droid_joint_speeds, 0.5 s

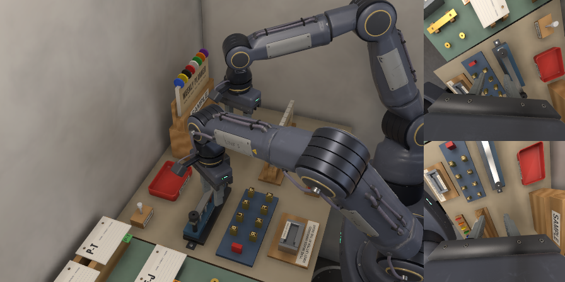R joints -36 36 -16 74 -9 79 133, 497 -56 223, -1 0 -100, 95 -30 -1, 42. L joints -2 32 17 85 -29 72 -98, 502 148 164, -1 0 -100, 80 -60 0, 42. Torso joints 460. Base. Camera 247 808 962, 27 -70 -66, -94 -33 -3

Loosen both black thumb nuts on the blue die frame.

[-0.35, 0.61, -0.73, -0.18, 0.71, -0.23, 1.28, 0.62, 0.30, 0.26, 0.30, -0.22, -0.28, 0.05, -1.89, 0.62, 0.002, 0.000, 0.000, 0.000]
